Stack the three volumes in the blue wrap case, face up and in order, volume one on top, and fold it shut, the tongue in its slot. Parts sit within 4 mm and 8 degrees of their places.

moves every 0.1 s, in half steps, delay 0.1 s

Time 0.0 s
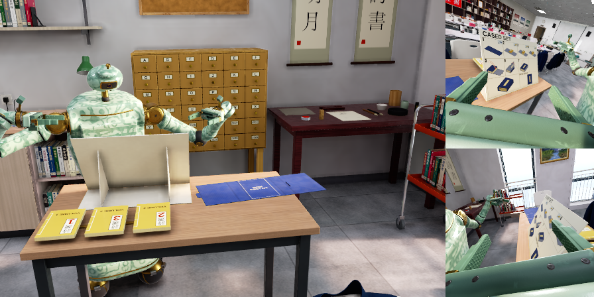C518 R336590634598507518518492402110e238633659 L473607699439506421421493560110e469653780

hold
R499494503 L499494503
R497484504e501488502 L499484503e500482509
R497472504e500474504 L497472504e500464516
R498460505497500499500e499460507 L497460504499500498500e498450517
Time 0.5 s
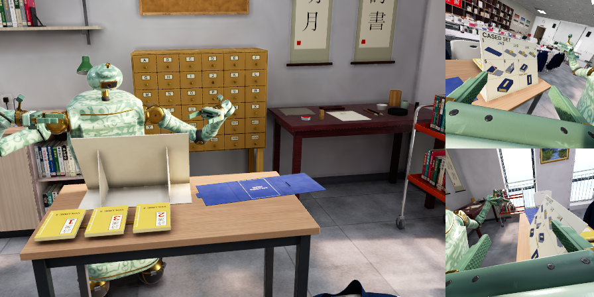C518 R335587635598507518518492402110e238630659 L473603699439506421421493560110e469649781

R497450504e498450505 L497452504e500444516
R498442501e499442503 L499442503e503438514
R498444501e499444503 L501444502e502440512
R500452500e498448505 L500452500498500501500e500444512
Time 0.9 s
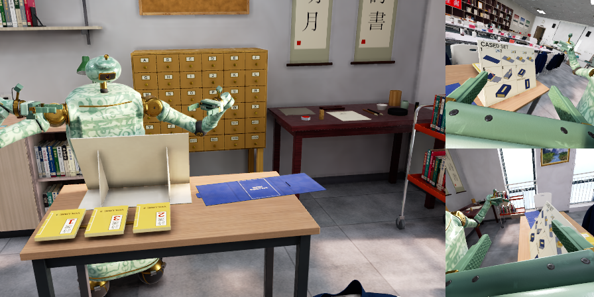C518 R335577635598507518518491402110e238622660 L473594700439506421421493560110e470639783

R501458502e499454507 L500458500e498448513
R500456500e501454506 L500458500e500448512
R500456500e500454504 L498456501e500448509
R500456500e502456504 L498456501e500450509
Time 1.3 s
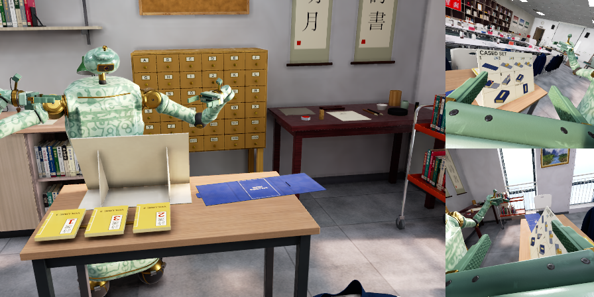C518 R335567635598507518518491402110e238609661 L473583699439505421421494561110e470625786

R500458500e502458504 L500458500e500450509
R500458500e502458504 L500460500e500450509
R500460500e503458505 L500460500e499450507
R499458498e503456505 L500458500e499448507
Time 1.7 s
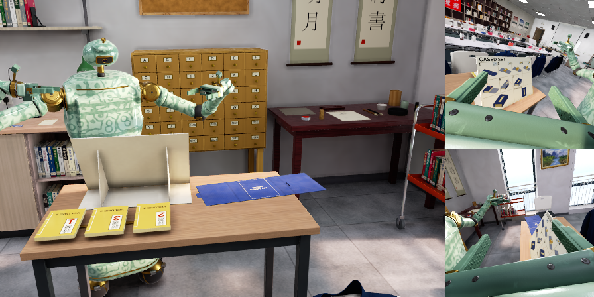C518 R335558635598507518518491402110e239600662 L473574699439506421421493561110e470615788

R499458498e501456506 L500458500e500446509
R500458500e502456504 L502458499e500446509
R502464499502500499500e501460506 L502464499503500501500e500450509
R501474497e499466507 L502474499e498456508
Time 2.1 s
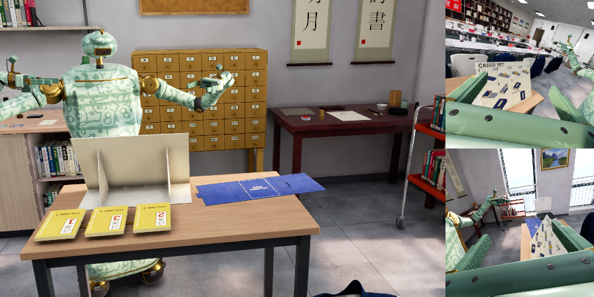C518 R335550635598507518518491402110e239593662 L473567699439506421421493561110e470606789

R501488497 L500488500e498474508
R500496500501500502500 L500496500
hold
hold
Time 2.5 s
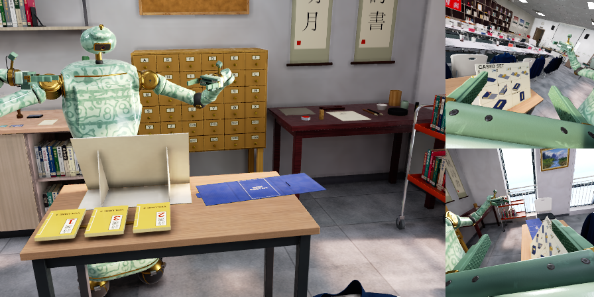C518 R336548635598507518519492402110e239588663 L474565699439506421421492560110e469600791

hold
R498498501 L496498500
R501502497499500503500 L490500494501500497500
R505506493498498505495 L483502486503502496496
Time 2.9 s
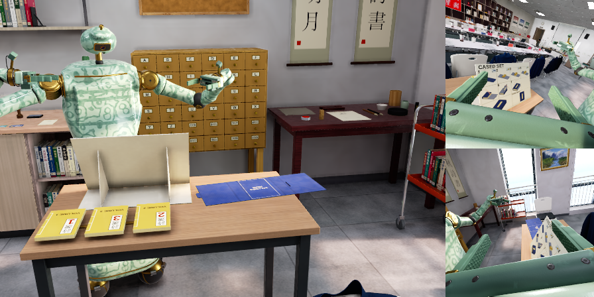C518 R336548635598508518519492402110e239588663 L473565699439506421421493560110e469600791

R510514485495496512500 L468502474505504493500
R516522480493492517494 L449506462508506489496
R521532472493490524500 L433510448510508485500
R525538466493488529495 L421512438514510483496
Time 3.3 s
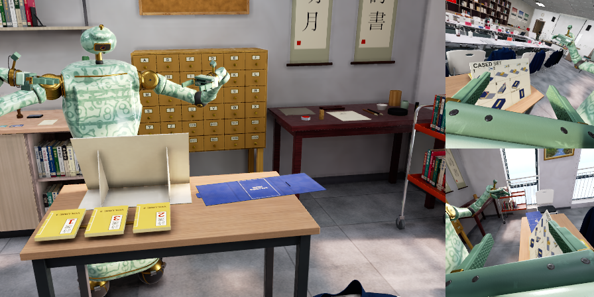C518 R339553630595521523525491404099e245585658 L463566690437516424423495564102e472596788

R527542462491488530500 L416512434513510482500
R528544460490488531497 L415512432513510482496e521474434
R526550461489488534500 L415512432514510481500e515488414
R526554461489488534500 L415512432514510481497
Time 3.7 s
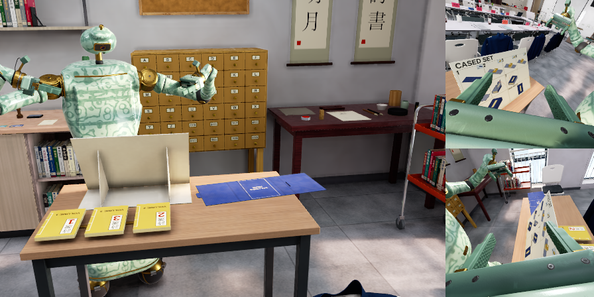C518 R345563622585543529536492407091e256579649 L445569676434532432428498569094e476590774

R526560461490488533500 L413514433513510482500
R526564461490488533500 L413516433513510482500
R525566461490488531500 L415520432513510482500
R523564462490488531500 L418524433514510481500
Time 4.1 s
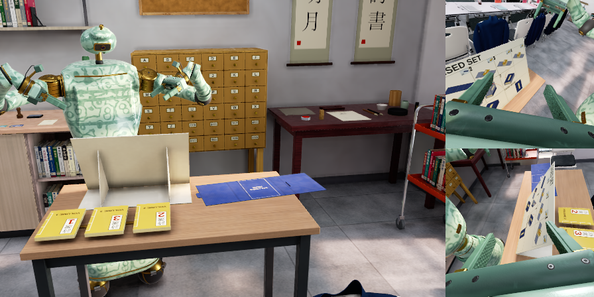C518 R350577614570564534547495412091e268573643 L428573661434547441433500574091e475588752

R520556466492490527500 L416528434514510481500
R517544473494492522500 L416528434513508482500
R511530483494496515500 L417530436513508482500
R504518491496498509500 L417530436513510482500
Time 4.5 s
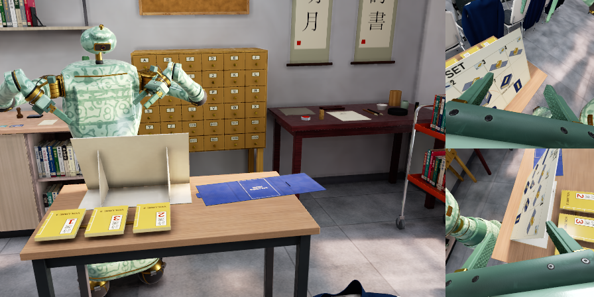C518 R354587608556575535553500415091e277569640 L411580647438561451439500579091e469584731

R503508496 L419528435512510480500
L422528436513510482500
L431524444511508483500
R498498501 L442520457508506486500
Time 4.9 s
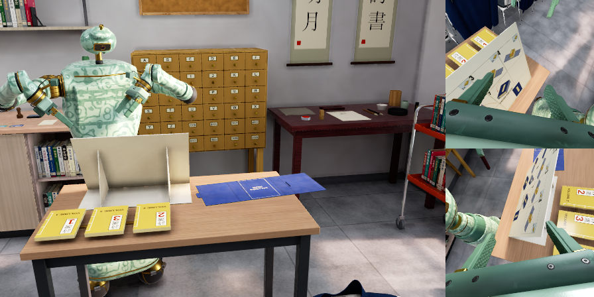C518 R354588607555577534553500415091e278569640 L395586634443573462445500583091e456577713

L459514470504504491500
L474508482503502494500
L488502491
L496500497500500500500
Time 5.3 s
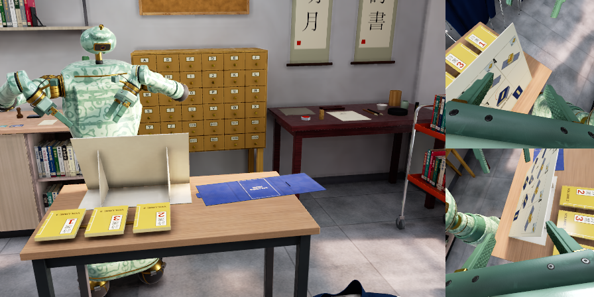C518 R354588607555577534553500415091e278569640 L389588629446577466447500585091e450574707

hold
hold
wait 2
R499498503
L499498503
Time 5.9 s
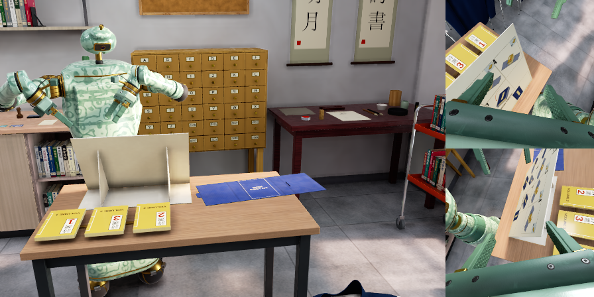C518 R354588607555576534553500415091e278569640 L389588629446577466447500585091e450574707

hold
hold
L500498500
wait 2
Le514466508
L499500503e521440514
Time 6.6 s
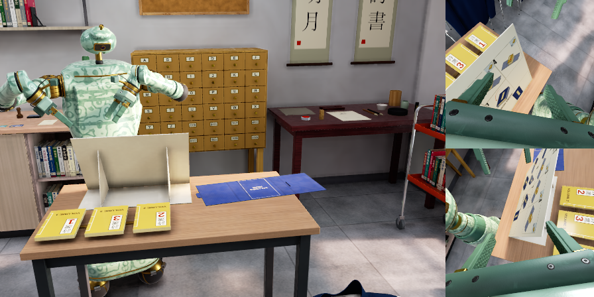C518 R354588607555576534553500415091e278569640 L389588629446577466447500585091e450574707

Le517432514
Le508434511
Le507436512
L501500502e502436512
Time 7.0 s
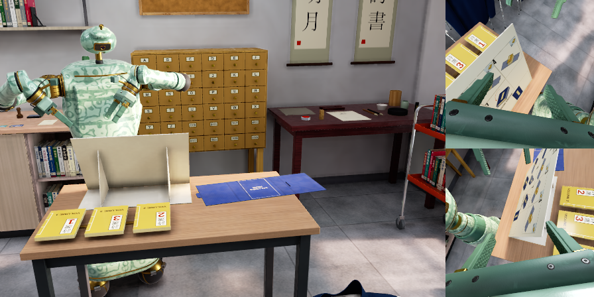C518 R354588607555576534553500415091e278569640 L388588629446577465446500584091e454557710

Re500502500 Le495432512
Re500496500 L501496502e488430511
Le485436510
Le479438507
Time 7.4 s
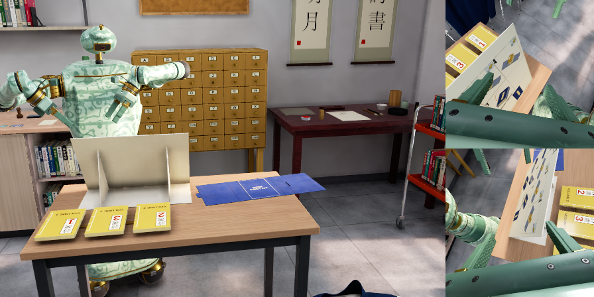C518 R354588607555576534553500415091e278569640 L389588629446577465446501584091e453547712

L501500502e477448504
L501500502e487470505
Le495492498
hold
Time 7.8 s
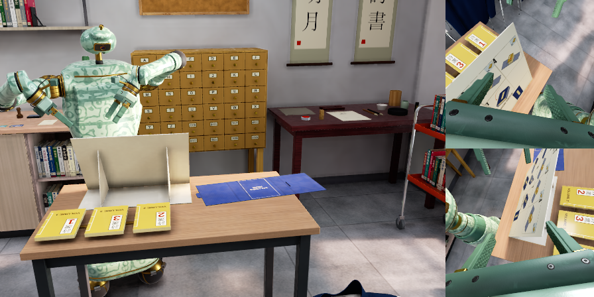C518 R354588607555576534553500415091e278569640 L389588629446577465446501584091e449537713

hold
hold
Re497490499
Re491472500
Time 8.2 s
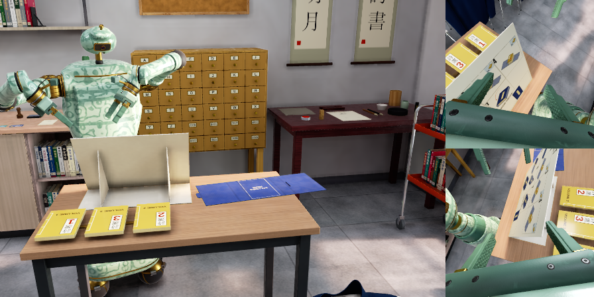C518 R354588607555576534553500415091e278568640 L389588629446577465447501585091e449537713

R501498502e487464505
Re492460502
R499498503e489460506
R499500503e495458503
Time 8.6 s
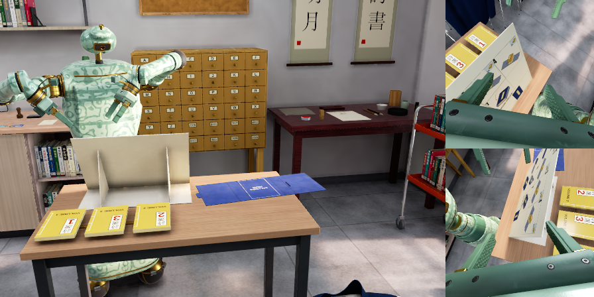C518 R354588607555577534553500415091e276562640 L389588629446576465447501584091e449537713

Re495454507
Re501456506 Le500500500
Re504456507 Le501500502
Re507456508
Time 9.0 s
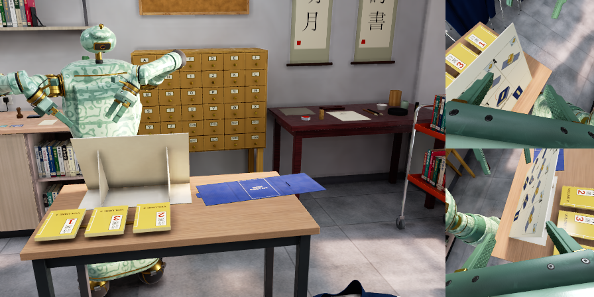C518 R354588607555577534553499415091e275551642 L388588629446577465447501585091e449537713

R500500500e511454508
Re512456509
R499500503501500502500e518460508
Re515466510
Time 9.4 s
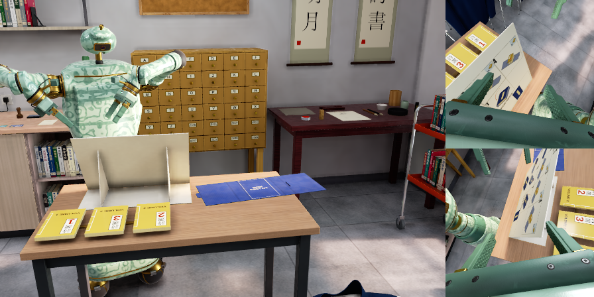C518 R354588607555577534553499415091e278542644 L389588629446577465447501585091e449537713

R500498500500500500500
hold
hold
R499500503
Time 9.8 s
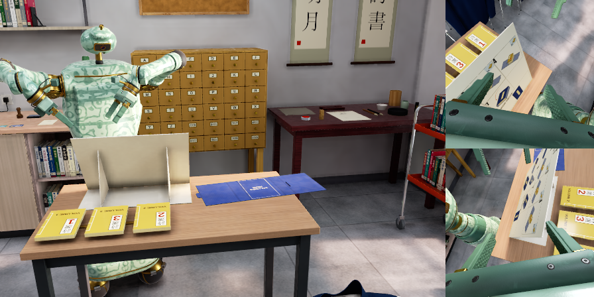C518 R354588607555577534553500415091e279539645 L388588629446577465447501585091e449537713

hold
B501501500
B502502499
B504503497
B506504496
